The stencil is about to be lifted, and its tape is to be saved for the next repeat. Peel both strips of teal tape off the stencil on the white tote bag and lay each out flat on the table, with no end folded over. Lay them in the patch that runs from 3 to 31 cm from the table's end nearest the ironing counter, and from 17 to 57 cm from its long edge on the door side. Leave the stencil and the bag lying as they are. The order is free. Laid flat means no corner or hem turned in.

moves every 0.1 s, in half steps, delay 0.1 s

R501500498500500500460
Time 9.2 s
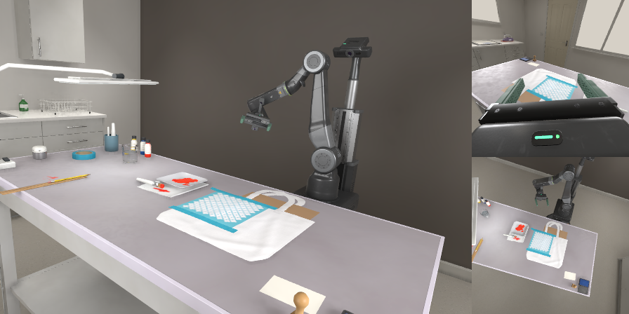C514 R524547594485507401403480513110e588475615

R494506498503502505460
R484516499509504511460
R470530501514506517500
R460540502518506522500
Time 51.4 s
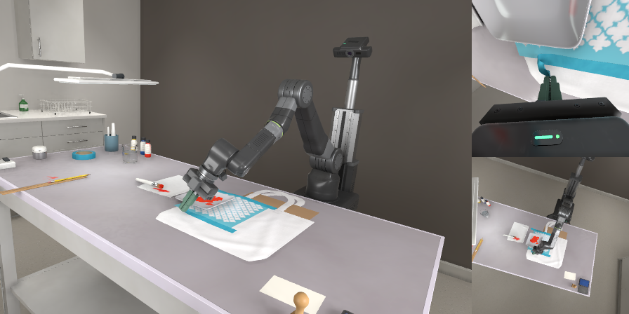C514 R464608492447585497572543446001e555509542

R526500485503500505500
R526500483
R527500481501500502500
R527498481501500502500
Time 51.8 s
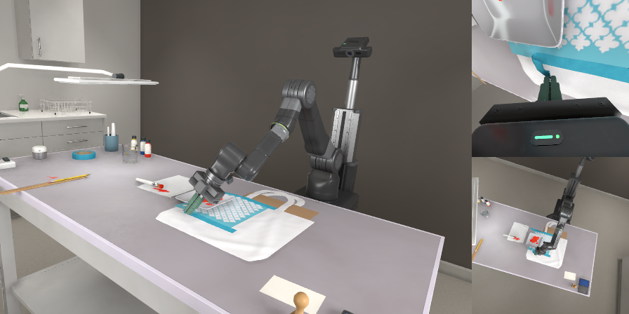C514 R469608488445583498571546447001e558508540

R526500483501500502500
R526498483501500502500
R527500481501500502500
R527500481501500502500
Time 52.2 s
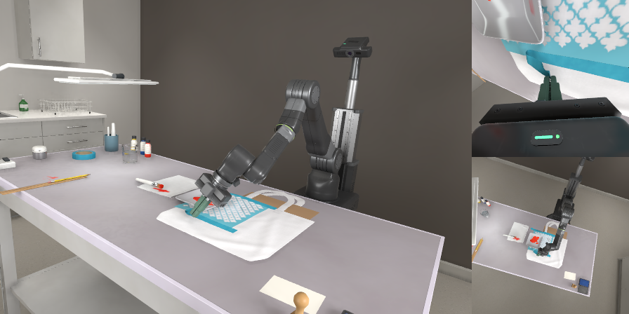C514 R474608484443582499570548447001e561508538

R528500483501500502500
R526498483501500502500
R527498481
R524500482501500502500
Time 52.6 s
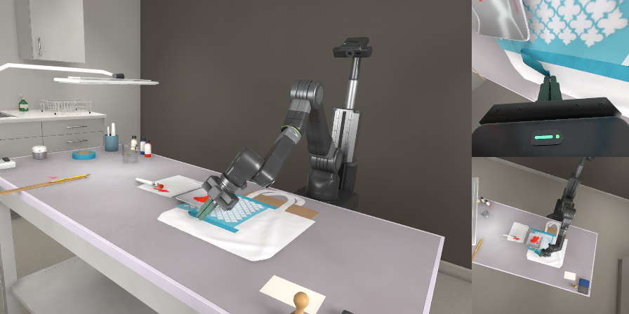C514 R480608480442581500569550448001e564509535

R515498492
R507498498
hold
hold
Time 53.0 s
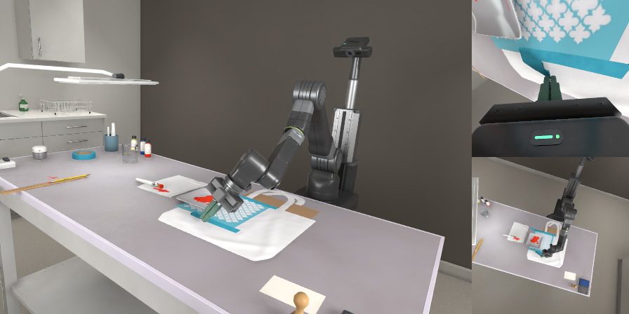C514 R481608479441581501569550448001e566509534

R511498493500496500500
R520498483498494501500
R525498478497494503500
R528500477497496503500
R528500477496496501500
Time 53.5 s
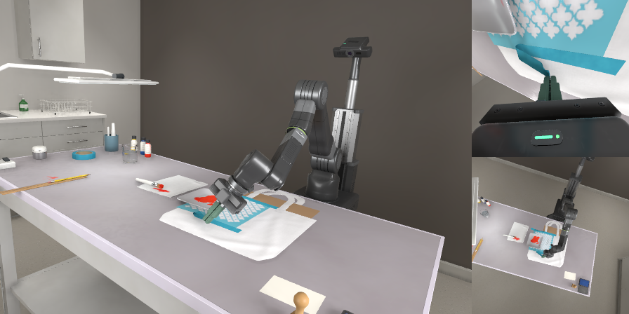C514 R485608475440580498570551450001e568508533

R528498477496494501500
R525498478497494503500
R528498477497494503500
R527500479496494501500
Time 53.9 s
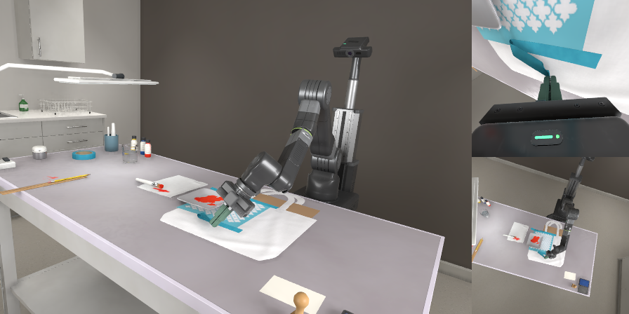C514 R491609470439579493571551451001e571508532

R527498479496494501500
R528498477498494501500
R528498477498496501500
R525498478497496503500
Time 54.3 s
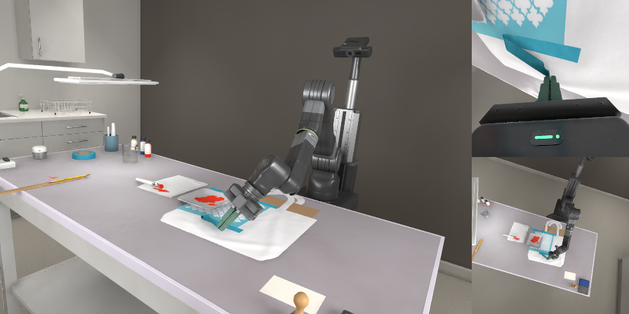C514 R497609464439578489573550453001e574508531

R525498478495496503500
R528498477496494501500
R527498479498494501500
R527498479498496501500
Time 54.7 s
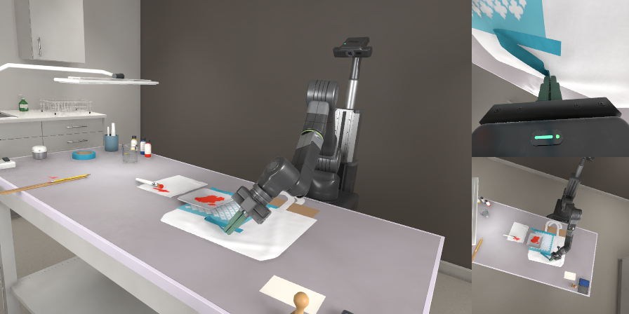C514 R502609459438577485574550454001e577508529

R527498479498496501500
R525498478498496501500
R527498479497496503500
R527498479495494503500
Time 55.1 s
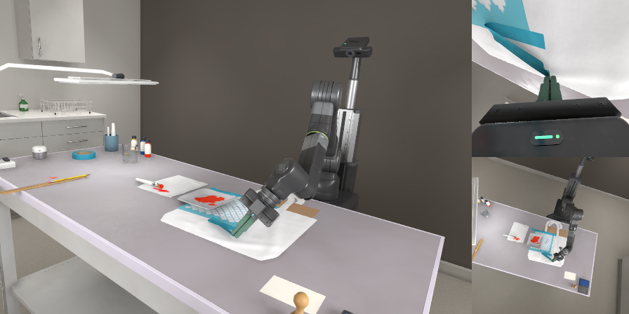C514 R507608454438576482574550455001e580508528

R524498482
R514498490
hold
hold
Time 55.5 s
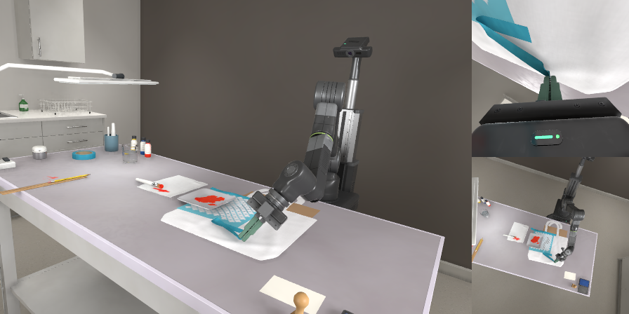C514 R511608451437575480575550456001e581509527

hold
R500498487496502499500
R500498473494504498500
R498498466492506498500
R498496466492508498500
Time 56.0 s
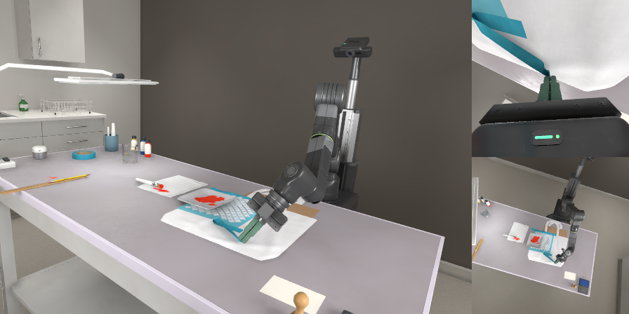C514 R511609447438575479574548453001e581511524

R496498465492508498500
R498498466492506498500
R498498466492506498500
R500496466492506498500
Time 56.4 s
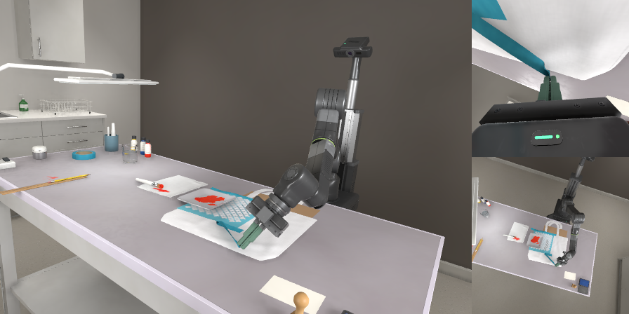C514 R510609439438575478572544447001e581516520

R504496466492504498500
R505498468492504498500
R505496470492504498500
R507498471490502497500
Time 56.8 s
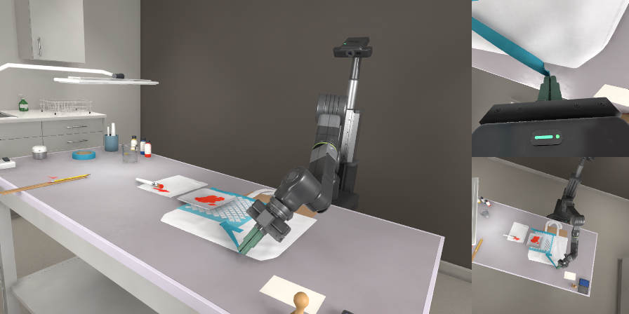C514 R510608432438575477571540442001e582520517

R507498469490502497500
R507496469492502498500
R507498469492502498500
R509498469490502497500
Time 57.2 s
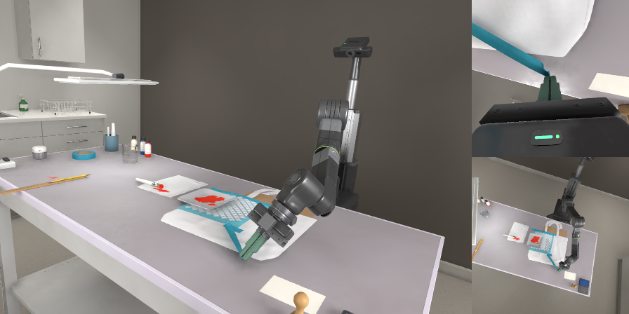C514 R512608425439575473570535438001e582524514

R509496471490502497500
R510498474492500498500
R510498474492500498500
R511496476492500498500
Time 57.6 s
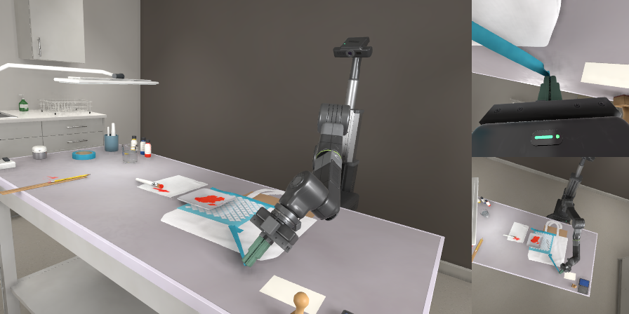C514 R514608418441574470570530436001e583528512

R511498476494498498500
R511498478494498498500
R506498487
hold
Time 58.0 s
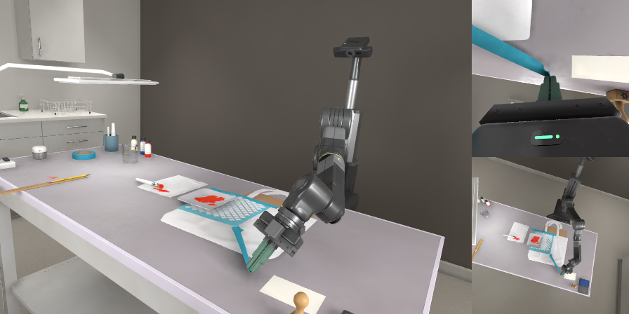C514 R516608413442574466571526435001e584530510

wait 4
R498498501
hold
hold
hold
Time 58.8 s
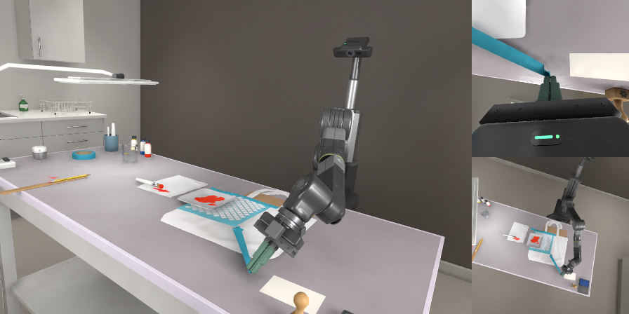C514 R516608413442574466571526435001e584530510

R500482500499504498500
R499466498497506495500
R497458497498508493500
R495456496498508491500
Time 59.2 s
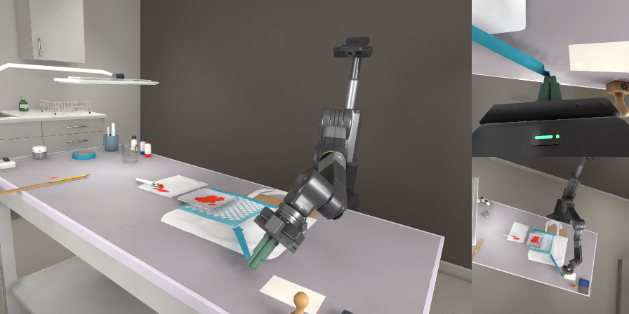C514 R515603412443575468569523432001e584529510

R496454499498510491500
R497452503498510493500
R498448508497512491500
R497442511497512489500
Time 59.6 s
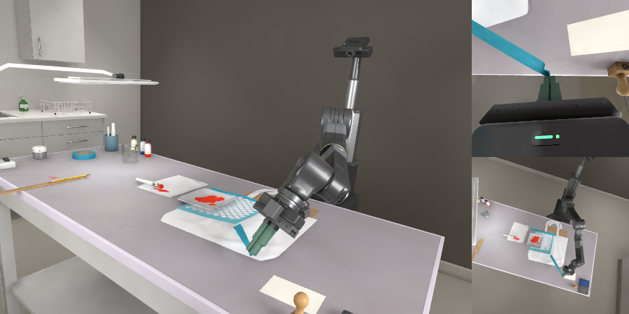C514 R515594412445578470566519427001e584529511

R496442513497512489500
R495444515495514488500
R497444518495514488500
R496442520495514488500
